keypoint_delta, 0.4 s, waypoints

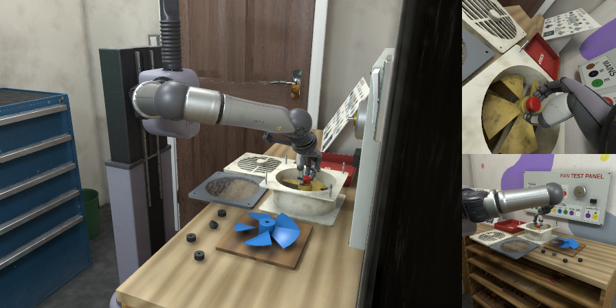R 208 387 913, -1 100 -2, 62 2 78, 32, tips 13 17 104, 20 62 105, 5 61 105, -9 34 50. Base. Camera 463, 0 33 94, 100 0 0

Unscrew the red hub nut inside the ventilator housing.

R499498499479502536526499474t500500500i500500500m500500500r500499505 B500500500
